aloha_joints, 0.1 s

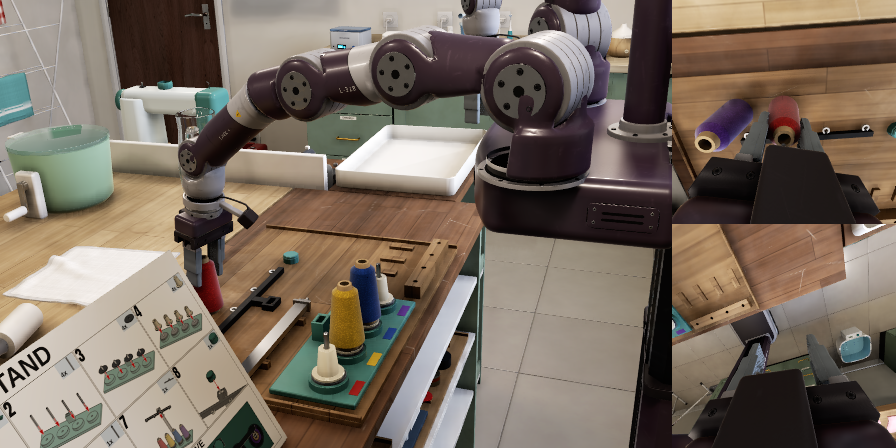R joints 51 2 39 111 0 28 -42, 245 -417 277, -1 1 -100, -17 -99 -1, 62. L joints -13 88 2 37 0 45 -1, 632 51 86, 13 -4 -99, -24 -97 0, 42. Torso joints 907. Base. Camera -40 1059 650, 35 -86 -38, -93 -36 -4
[-0.234, 1.528, 0.039, 0.646, 0.006, 0.788, -0.013, 0.45, 0.893, 0.036, 0.686, 1.933, 0.002, 0.496, -0.726, 0.66, 0.907, 0.000, 0.000, 0.000]

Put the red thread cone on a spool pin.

[-0.235, 1.526, 0.037, 0.644, 0.004, 0.795, -0.011, 0.35, 0.893, 0.036, 0.686, 1.932, 0.002, 0.496, -0.726, 0.66, 0.907, 0.000, 0.000, 0.000]
